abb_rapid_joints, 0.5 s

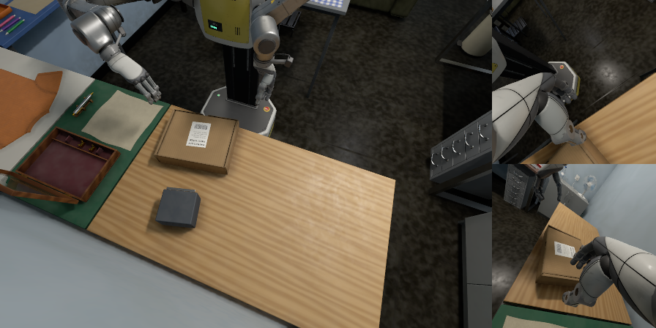R joints 65 66 -45 124 98 -60 -4, 565 -124 180, 4 11 -99, 27 96 12, 60, tips 12 13 134, 25 89 135, 7 89 135, -12 90 131. L joints 148 72 -141 144 122 -54 -120, 435 271 165, 53 -3 -85, 85 -6 53, 68, tips 12 -9 134, 25 -93 136, 7 -93 135, -12 -94 131. Torso joints 581. Base. Camera 996 400 812, -40 -13 -90, -34 94 1
T_ROB_R: MoveAbsJ [64.5,65.9,-44.6,123.8,98.2,-60.3,-4.3], vmax, fine, tool0;
T_ROB_R: g_MoveTo 59.6;
T_ROB_R: Set_thumb [12.4,13.1,134.2];
T_ROB_R: Set_index [24.9,88.8,135.4];
T_ROB_R: Set_middle [6.5,88.9,135.2];
T_ROB_R: Set_ring [-11.6,89.7,131.1];
T_ROB_L: MoveAbsJ [148.1,72.5,-141.4,144.1,121.5,-54.2,-119.7], vmax, fine, tool0;
T_ROB_L: g_MoveTo 68.4;
T_ROB_L: Set_thumb [11.8,-8.9,133.8];
T_ROB_L: Set_index [25.1,-93.4,135.6];
T_ROB_L: Set_middle [6.6,-93.4,135.1];
T_ROB_L: Set_ring [-11.7,-94.1,131.5];
Set_torso [581.3];
Set_base [0.0,0.0,0.0];

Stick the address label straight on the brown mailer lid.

T_ROB_R: MoveAbsJ [60.8,72.0,-41.6,127.7,99.5,-57.6,-2.6], vmax, fine, tool0;
T_ROB_R: g_MoveTo 65.2;
T_ROB_R: Set_thumb [12.2,9.8,134.2];
T_ROB_R: Set_index [25.0,91.5,135.4];
T_ROB_R: Set_middle [6.5,91.5,135.2];
T_ROB_R: Set_ring [-11.6,92.1,131.1];
T_ROB_L: MoveAbsJ [148.0,72.4,-141.4,144.1,121.5,-54.1,-119.6], vmax, fine, tool0;
T_ROB_L: g_MoveTo 68.6;
T_ROB_L: Set_thumb [12.0,-9.3,133.8];
T_ROB_L: Set_index [25.0,-92.8,135.6];
T_ROB_L: Set_middle [6.6,-93.6,135.1];
T_ROB_L: Set_ring [-11.7,-93.5,131.5];
Set_base [0.0,0.2,0.0];
